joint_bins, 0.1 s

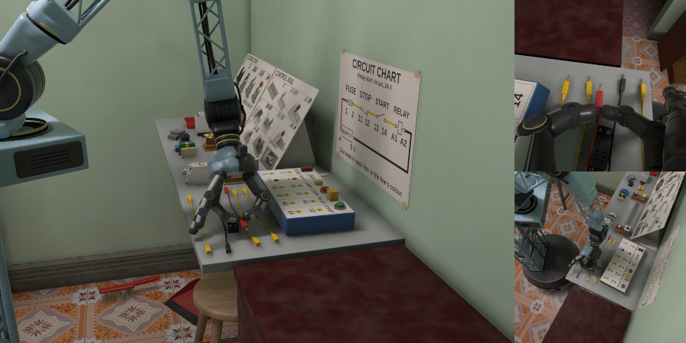R joints 30 41 11 130 -80 46 -105, 440 -318 43, -23 -57 -79, -94 34 3, 3, tips 0 -16 159, 30 103 172, 0 10 161, -30 106 171. Torso joints 567. Camera -226 -1225 565, 58 74 -34, 79 -62 0

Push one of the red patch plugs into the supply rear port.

128 127 128 128 129 128 127 0 128 127 129 128 128 128 128 129 129 128 126 129 128
